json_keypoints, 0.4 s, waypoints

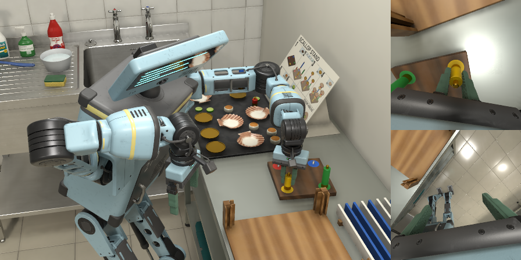R 333 -274 1190, 0 0 -100, 0 -100 0, 110. L 505 177 963, 0 0 -100, -100 -8 0, 23. Base. Camera 807 -1209 2092, -35 76 -55, 91 42 -1
{"right": {"points": [333.5, -274.3, 1310.0, 333.4, -209.5, 1190.0, 333.5, -339.5, 1190.1]}, "left": {"points": [504.6, 177.9, 1083.5, 483.3, 175.7, 963.4, 526.5, 179.0, 963.5]}, "base": [0.0, 0.0, 0.000]}

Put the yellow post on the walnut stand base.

{"left": {"points": [504.3, 177.1, 1082.5, 492.2, 188.3, 962.5, 517.5, 166.4, 962.5]}, "base": [-0.1, 0.1, 0.000]}
